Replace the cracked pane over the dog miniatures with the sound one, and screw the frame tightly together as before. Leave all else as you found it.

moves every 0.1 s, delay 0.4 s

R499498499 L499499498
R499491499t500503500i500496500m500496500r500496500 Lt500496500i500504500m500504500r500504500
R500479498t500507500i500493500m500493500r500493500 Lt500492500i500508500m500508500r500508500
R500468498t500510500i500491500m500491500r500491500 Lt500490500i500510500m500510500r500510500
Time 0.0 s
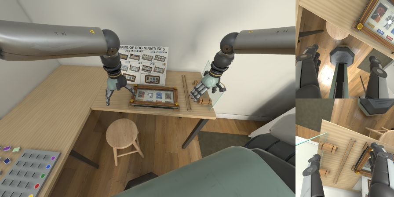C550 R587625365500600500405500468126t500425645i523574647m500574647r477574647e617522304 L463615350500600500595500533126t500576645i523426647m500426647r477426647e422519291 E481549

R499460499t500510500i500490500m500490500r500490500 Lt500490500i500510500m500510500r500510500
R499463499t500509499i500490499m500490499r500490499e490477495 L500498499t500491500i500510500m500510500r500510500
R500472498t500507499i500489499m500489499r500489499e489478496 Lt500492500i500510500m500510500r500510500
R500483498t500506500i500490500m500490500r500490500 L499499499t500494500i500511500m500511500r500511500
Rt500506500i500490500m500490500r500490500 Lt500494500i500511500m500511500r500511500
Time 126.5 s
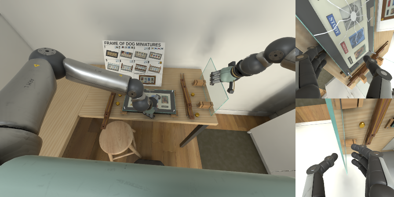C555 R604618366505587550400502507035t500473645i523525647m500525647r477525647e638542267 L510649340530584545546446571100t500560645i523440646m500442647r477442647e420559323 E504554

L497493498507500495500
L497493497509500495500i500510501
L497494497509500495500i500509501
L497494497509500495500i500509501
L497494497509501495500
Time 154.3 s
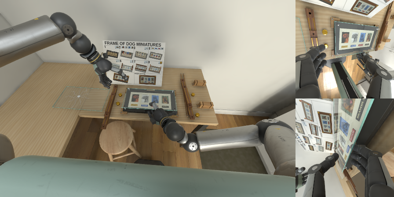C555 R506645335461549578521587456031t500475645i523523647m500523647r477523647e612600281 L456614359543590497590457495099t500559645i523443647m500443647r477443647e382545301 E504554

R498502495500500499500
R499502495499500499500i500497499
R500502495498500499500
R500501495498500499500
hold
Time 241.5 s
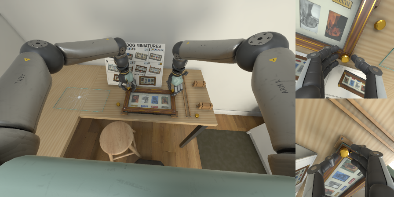C555 R544649374502600498565497424032t500474645i523524646m500524647r477524646e575544315 L466649377503600501405503468033t500526645i523476647m500476647r477476647e420553322 E504554

R504500499501446501500 L502501502500445500500
R504501499501445501500 L501500503500445500500e511510503
R503501500501447500500 L500501502500447500500
R502500499501465500500 L499500501500465500500
R502499499500487500500 L499500499500486500500
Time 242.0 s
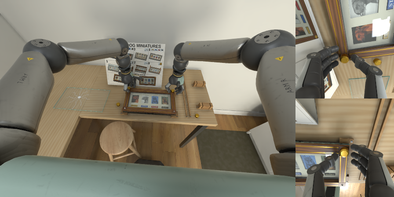C555 R546649373503600500598497517032t500474645i523524646m500524647r477524646e578543315 L467650378501600503479503402033t500526645i523476647m500476647r477476647e422552323 E504554

Rt500502499
R503500498500500500500t500503499
Rt500504499
hold
Rt500505499
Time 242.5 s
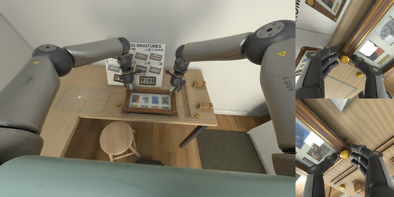C555 R547650374502600502569497573034t500472645i523524646m500524647r477524646e577537314 L468650379498600503541503409033t500526645i523476647m500476647r477476647e425556323 E504554

hold
Rt500506499 L501499498
hold
Rt500507499
hold
Rt500507498
Rt500503499i500498500m500497500r500498500 Lt500497500i500503500m500503500r500503500
R503500498500501499500t500501499i500495500m500495500r500495500 L501498499500501500500t500495500i500505500m500505500r500505500
R503500498500502499500m500495500 Li500505500m500505500r500505500
Ri500495500m500495500r500495500 L501499498500501500500t500495500i500505500m500505500r500505500
R503500498500502500500t500501500i500495500m500501500r500495500 L501499498500501500500t500495500i500505500m500505500r500505500
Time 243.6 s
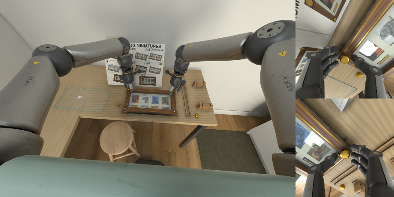C555 R547650374502600503568497573033t500473645i523524646m500524647r477524646e577537314 L468650379498600503541503409033t500526645i523476647m500476647r477476647e425557323 E504554

Rt500501500i500495500m500501500r500495500 L500499498500502500500t500495500i500504500m500505500
R502499497499505500500t500504499i500500499m500498499r500500499 L500499498500505500500t500498499i500502499m500502499r500501499
R501499497499512499500t500510498i500499499m500495499r500499499 L501499498500511500500t500494498i500503499m500503499r500502499
R500500498500523499500t500515495i500497498m500492497r500497498 L501499497500522500500
R498499498500539499500t500515495i500496498m500493498r500496498 L500498496501538500500m500504498r500502499e499491501
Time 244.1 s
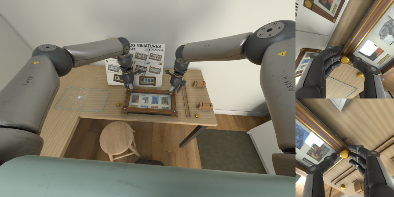C555 R547650374502600503570497572030t500471645i523518646m500519647r477518646e577538314 L468650379499600503539503408020t500520645i523483647m500482647r477483647e425556323 E504554

R498499498500551499500t500511496i500497499r500497499 L499498495501551500500t500495498i500502499m500505498r500503499e498487501
R497499500500554500500t500510497i500496499m500493498r500496499 L498499496500554500500t500493497i500502499r500504499e500489501
R497499501500556500500i500496500m500492498 L498499496500555500500t500492497i500502499m500505499r500504499e501489501
R498498501499556499500r500497500 L497498497500556500500t500491496i500503499m500506498r500505498e501488501
R498498502499556499500t500508498m500492498 L497499498500556500500t500490496
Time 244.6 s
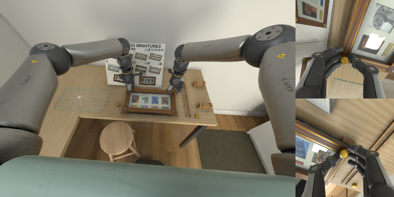C555 R546650373503600501595496532018t500481642i523513644m500516646r477513644e577542315 L468651378500600503494503400015t500517644i523487646m500484646r477485646e423553323 E504554

R498499503500556499500i500496499m500491498r500498500 L497499498500556500500r500506498
R499499504500556499500t500509498r500498500 L497498499501556500500t500489496i500502499m500508498r500507498e509486501
R500499504500555500500t500509497i500495498m500490497r500498500e495509501 L497498500501555500500
R501499504500555500500i500494498m500488496r500498500e496507500 L498499501500555500500
R502499503500554500500t500509497i500493498e497505502 L499498502500554500500
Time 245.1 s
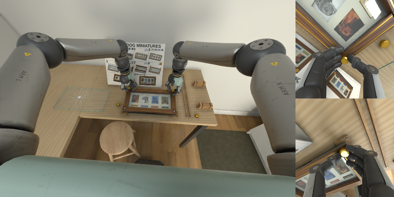C555 R544650373503600498581496442016t500482643i523512645m500516646r477509644e577549316 L467650377503600502416503446013t500515644i523490645m500484646r477486646e423547323 E504554

R503499503500553499500e496503501 L499498502500553500500e510498501
R503499503500553499500e498504500 L500499502501553500500e508506502
R504499503500554500500e500503500 L501499503500554499500t500491497i500500501e508508501
R505499502500554500500e502504499 L502499503500554500500e510509502
R505499501500554500500e503504499 L504499502501555500500m500506498r500506498e508510501
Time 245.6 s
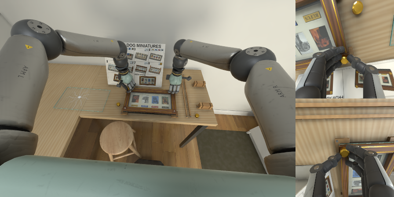C555 R544650375499600497490496401015t500483643i523512645m500516647r477507644e577554316 L464651377503600498412503547013t500515644i523491644m500485646r477486646e427540323 E504554

R505499500500555500500e504504498 L504499502500556500500t500492497e509510501
R505499500500555500500e504503500 L505499502500556500500t500493497i500499500m500505498r500505498e509511502
R505499499500555500500e504504499 L506499501500556500500r500504498e509511501
R505498498500556500500e505508499 L506499500500556500500t500494498r500504499e507508501
R504498497500554500500e503506500 L507499498500554500500t500495498i500499500m500505498e508503500
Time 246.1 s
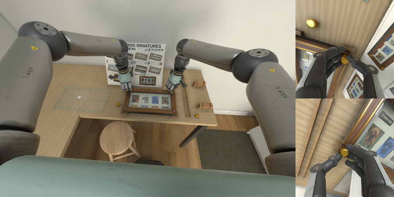C555 R545650376497600498410497457015t500483643i523512646m500516647r477507644e580555315 L463650379500600497494503600013t500516644i523491645m500485647r477486646e429542324 E504554

R504498497500553500500e502504500 L506499497500553500500t500493497e507502500
R503498496500553500500t500507498i500494498m500490497r500501501e500504501 L505499497500553500500e505503500
R502498496499554500500t500509497i500493497r500499500e498499501 L505500497499554500500m500508497e504503502
R501499495499553500500r500499500e497497501 L504500496499554500500t500493497i500501500m500509497r500504498e505501501
R499499494499552500500t500507498i500494498m500494498r500501500e496498502 L504501496500552500500m500510497
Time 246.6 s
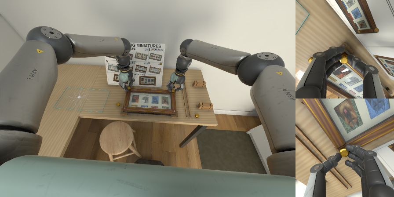C555 R547650376497600502418497557014t500483643i523511646m500515647r477507644e584557313 L464650381497600499584503555015t500516644i523490645m500484647r477487646e431544324 E504554

R498499496500535500500t500504499i500496499m500496499r500502501e496497501 L502501496500535500500t500492497i500502499m500511496
R498499498500514500500i500496498e495500502 L501501497500514500500t500498500i500499500m500510497r500499500
Rt500505498i500495498 Lt500500501i500497501m500504499r500498501
Rt500504498m500497499r500501500
R497499499500500500500t500503499m500498499 L500503498500500500500
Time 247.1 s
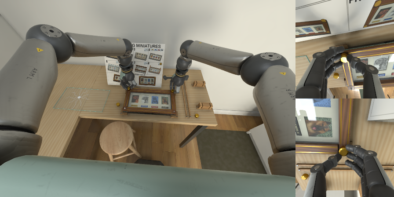C555 R548650375500600503503497600012t500483644i523512646m500512646r477506644e586556313 L466650381497600501591503459014t500513643i523490645m500482647r477489645e431543324 E504554

R497499498500507500500r500501500 L501503498500507500500
R497499498500516500500t500505498m500497499 L501503497500516500500
R497500498500514500500t500506498i500494498 L501503497500514500500
Rt500507497m500495498r500499500
R498499500 Lm500506498
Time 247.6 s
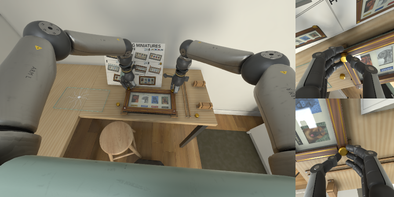C555 R548649375501600503516497599012t500482644i523512646m500512646r477508645e585555313 L467649381497600502585504448012t500512643i523488645m500483647r477490645e431541324 E504554

hold
Rt500508497m500494498r500499499 L500503499500501500500
Rt500509497i500494497r500499499 L500503498500508500500
L501503498500516500500m500505499
Rr500499500 L501503498500514500500
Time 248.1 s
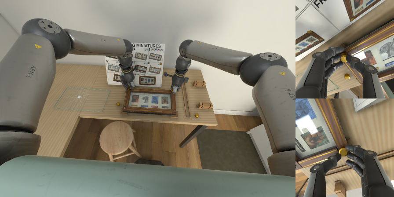C555 R548649374502600503533497594013t500482644i523511646m500513647r477508645e585557313 L467649380497600502575504434012t500512642i523488645m500482647r477490644e432540324 E504554

Rt500510497i500493498m500493498
Rt500510496
Ri500493497 Li500501500
Rt500508497i500494497m500494498
Rt500507497r500501500 Lt500503501i500498501m500504499r500496502
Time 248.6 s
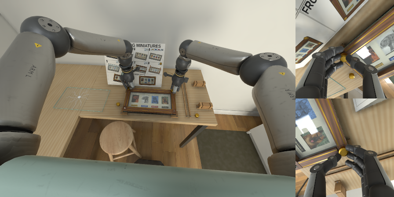C555 R548649374502600503533497594013t500482644i523511645m500513647r477507644e585557314 L467649380497600502563504422012t500512642i523488645m500482647r477490644e432539324 E504554

Ri500494498m500495498 Lt500508502i500493501m500499499r500491502
L500503499500499499500t500513502i500489501m500495499r500486502
Rt500509497m500494498 L500503499500497499500t500513502i500490500m500494499r500485502
Rt500510496i500493497r500499499 L499500499500491500500t500511502i500493500m500494500r500490501
Rm500494498r500499500 L499497499500485500500t500505501m500497500r500496500
Rt500511496 L499497500500472500500r500499500
L498498501500458500500
L497499501500452500500
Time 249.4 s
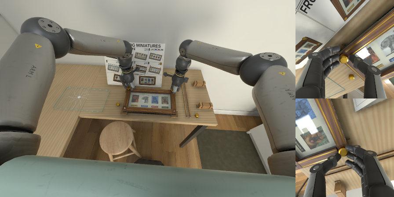C555 R548649374502600502532497595013t500482644i523511646m500513647r477507644e585557313 L467650380498600502568503426030t500524644i523477646m500477646r477477646e432539324 E504554

L496501500500451500500
L496501499500452500500
L496501498500452500500
Rt500510497 L497500499500468501500
L499500499500488500500
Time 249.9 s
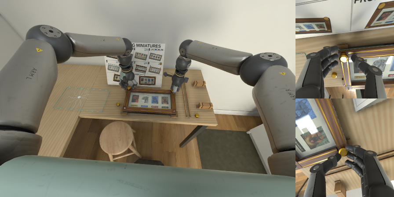C555 R548649374502600503532497595013t500482644i523511645m500513647r477506644e585557313 L466649381497600500598503483033t500526645i523476646m500476646r477475646e431544324 E504554

L500500498500498500500
hold
Rt500508497i500494498m500495498r500501500 L500499499
Rt500507497
Ri500495498 Lt500497500i500502500m500502500r500502500
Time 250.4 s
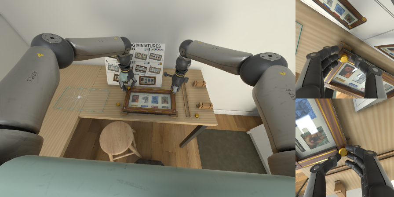C555 R548649374502600503533497595013t500482644i523511645m500513647r477506644e585557313 L465650381497600498592503539033t500526645i523476646m500476646r477475646e429549324 E504554

Lt500495500i500506500m500505500r500506500
Rt500509497i500494497 L500499498500501500500t500495500i500505500m500509500r500509500
Rt500510496i500493497m500494498r500499500 Lt500495500i500505500m500504500r500505500
Rt500511496 L499499499500502500500t500495500i500505500m500499500r500505500
Lt500495500m500499500
L500500499501505500500t500497499i500501500m500503500
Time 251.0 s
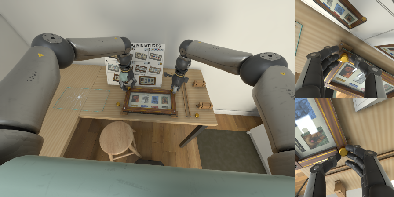C555 R548649374502600503533497595013t500482644i523511646m500513646r477507644e585557313 L465650381497600498592503539029t500524645i523478646m500477646r477477646e430549324 E504554

L501500499500511500500t500494497i500501499m500506499r500503499
L501499499500521500500t500495498r500502499
L502499498500536500500t500494498i500502499m500506499r500503499
Rt500509497 L503499498500546500500
L503499497500549500500t500493498i500502500m500507498r500503499
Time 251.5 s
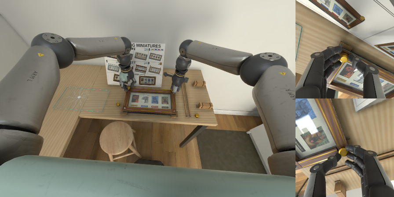C555 R548649374502600503533497595013t500482644i523511645m500513646r477506644e585557313 L465650381497600499594503534021t500518645i523484646m500480647r477485647e430549324 E504554

L502499497500542499500t500493497i500503499m500509497
L501499498500523499500
L500499499500507500500t500492498m500510497r500502500
Lt500491497i500502500m500511497r500503500
Lt500490496i500503499m500512496r500503499
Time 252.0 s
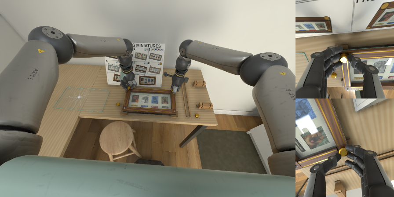C555 R548649374502600503533497595013t500482644i523511645m500513646r477506644e585557313 L466650380496600501594504467018t500516644i523486645m500481647r477487646e431544324 E504554

L500500499501503500500
L500500499501512500500i500501500
L500499499500517500500t500492497
L500500499500511500500r500502500
hold
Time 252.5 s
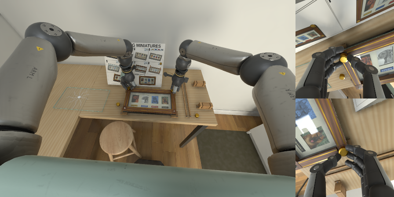C555 R548649374502600503533497595013t500482644i523511645m500513646r477506644e585557313 L467650380497600501586503448016t500515644i523489645m500481647r477489646e432542324 E504554

Lt500493497i500499500
Lm500511496
Rt500505498i500496498m500497499 Lt500496499m500507498r500501500
Rt500501500i500499500m500499500 Lt500499500i500501500m500501500r500500499
Rt500499500i500501500m500501500r500501500 Lt500501500i500501500m500499500r500499500
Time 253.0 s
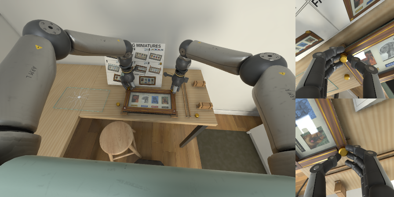C555 R548649374502600503533497594013t500482644i523511645m500513646r477506644e585557313 L467650380497600502575504434016t500515644i523490644m500481647r477489645e432541324 E504554

Li500499500
Rt500499500i500501500m500501500r500502500 Lm500499500r500498501
Ri500501500m500501500r500502500 Lt500501500i500498500m500499500
R498496499t500496500i500504500m500505500r500505501 L500496500t500504500i500495501m500496500r500494501
R499487499t500492500i500509500m500511499r500511501e498487500 L500487499t500508500i500490501m500495499r500488501
R501481498500496500500t500491500i500509500r500513501e500481501 L499482498500497500500t500508500i500490501m500497499r500487500
R503484494500488500500t500496500i500507501m500505500r500510501e504485499 L498485495500489500500i500493501m500499499r500493500e498494499
R505491491500478500500t500500501r500506501e505485498 L497491494500479500500t500502500i500496501m500501500r500498500
R506496490501469501500t500502500r500503501e507483497 L496495494500471500500t500501501
R508500488500462501500t500503500m500499500r500502501e510488496 L495500492499464500500m500501500e495511501
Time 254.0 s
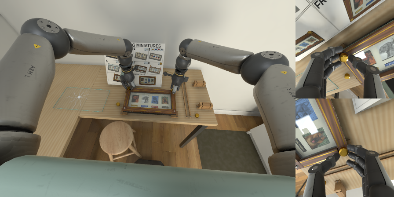C555 R548645374501600503532497595028t500475644i523518646m500521646r477514645e586551313 L467646380497600502576504435028t500521644i523483645m500475647r477480646e431538323 E504554

R510500486500455500500e513490494 L495499492500456500500i500499500
R511500484501449500500e514493493 L493501489500451500500
R511497485501446501500 L493497490500448500500
R511498484500446500500 L493499489500448500500
R511499483500446500500 L493499489500447500500e488509498
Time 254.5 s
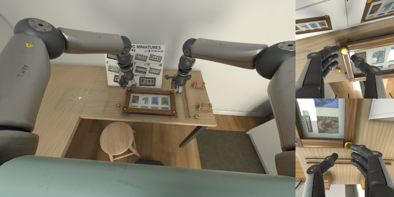C555 R550644371499600503486497599033t500473645i523523647m500524646r477523646e591546311 L466645378497600501596503473032t500525645i523478646m500476647r477476646e428540323 E504554

R511499484501446501500 L493500489500447500500e492503498
R511499484501445501500e508492494 L493500489500446500500e490502498
R512499484501445500500e508496495 L493499489500446500500e490501496
R511499484501445500500e508499495 L493499489500447500500e489499496
R511499484500446500500e510502495 L493499489500447500500e489499495
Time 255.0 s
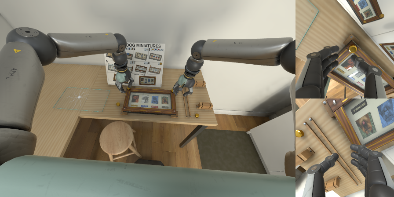C555 R557643362497600501409497541031t500475645i523523647m500524646r477523647e599539307 L462643372498600498577503564032t500525645i523477646m500476647r477476646e419545322 E504554

R511499484500446500500e508501495 L493499489499447500500e486503496
R511499484501445500500e509500494 L493499489499446500500e487501495
R511499485501445500500e510502494 L492500489500446500500e486503494
R511499484501445500500e509501494 L493499489500447500500e485505494
R511499484501445500500e508497494 L493499488500447500500e488502493
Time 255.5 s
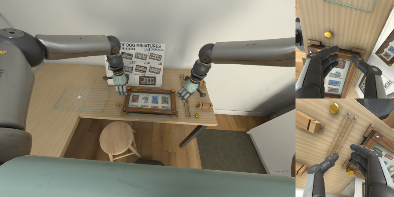C555 R563643354497600498419497442031t500475645i523523647m500524646r477523647e605536303 L458644367500600497485503599032t500525645i523477646m500476647r477476646e411544319 E504554

R511499484501445500500e509499493 L493499489500446500500e488502493
R511499484500445500500e510500492 L493499489500446500500e488506494
R511499484500446500500e511503491 L493499489499447500500e489501496
R511499484501445500500e512502490 L493499489500447499500e491500495
R511499484501445501500e514504488 L494499489500447500500e490504495
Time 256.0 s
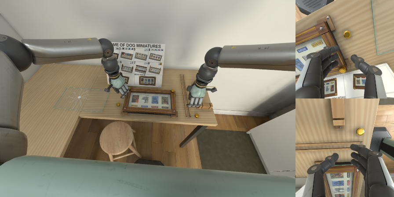C555 R569643346501600497510497401031t500475645i523523647m500524646r477523647e611535298 L455644361503600499408503539032t500525645i523477646m500476647r477476646e402545316 E504554

R511499484500445500500 L494499489500447500500e494500496
R511499485501448500500e513505488 L494500490500449500500e496497496
R510499487501453500500e514506487 L494500491500454500500e495502497
R508501487500460500500e509502490 L495500492500460500500e495506499
R506502491500467500500 L497501494500467500500e497506499
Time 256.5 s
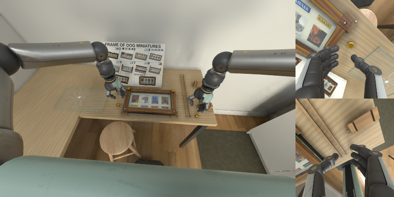C555 R576643337503600499591497459031t500475645i523523647m500524646r477523647e619536292 L451644356502600502418503443032t500525645i523477646m500476647r477476646e395547312 E504554

R504506494500476500500 L497505495500476500500e499506500
R502514496500488500500 L498513496500488500500
R501519497e502516502 L499518497
R501516498e500518503 L500516499
R500511499e499512503 L500510499
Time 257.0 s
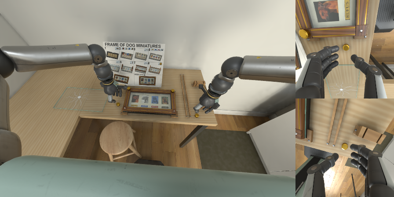C555 R580644331503600501592497539031t500475645i523523647m500524646r477523647e625537286 L448644352500600504486504401032t500525645i523477646m500476647r477476646e392547310 E504554

Re499506502 L500505498
hold
L499499499
R500499499
hold
